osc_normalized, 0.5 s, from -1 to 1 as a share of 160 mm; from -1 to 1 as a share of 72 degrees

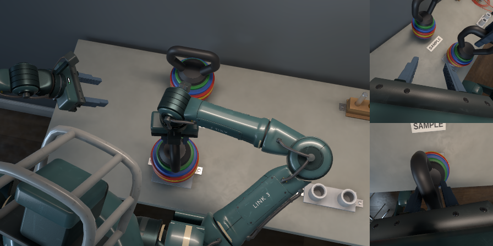R 342 -134 217, 0 0 -100, 15 -99 0, 40. L 413 78 264, 34 -61 -71, -87 -50 1, 56. Base. Camera -74 -231 1335, 38 7 -92, 19 -98 1

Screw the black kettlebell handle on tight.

[-0.002, -0.001, 0.062, 0.000, -0.001, -0.002, 0.17, 0.000, 0.000, 0.000, 0.000, 0.000, 0.000, -0.02, 0.000, 0.000, 0.000]
